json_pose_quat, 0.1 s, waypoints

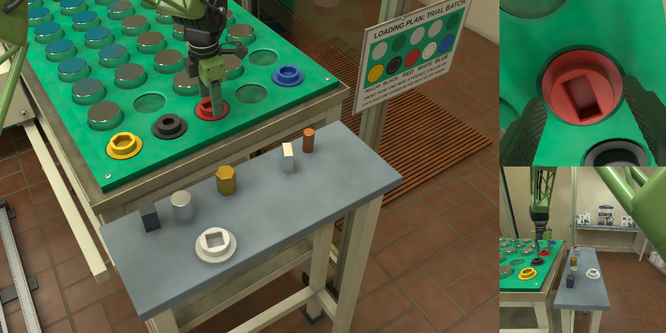R 943 106 56, 0 0 -100, -53 -85 0, 71. Base. Camera 265 -464 755, 57 39 -72, 54 -84 -4
{"arm": {"position": [0.943, 0.106, 0.056], "rotation": [0.001, 0.961, -0.277, -0.001], "gripper": 0.071}, "base": [0.000, 0.000, 0.000]}

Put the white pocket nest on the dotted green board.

{"arm": {"position": [0.906, 0.079, 0.078], "rotation": [0.003, 0.961, -0.277, 0.000]}}
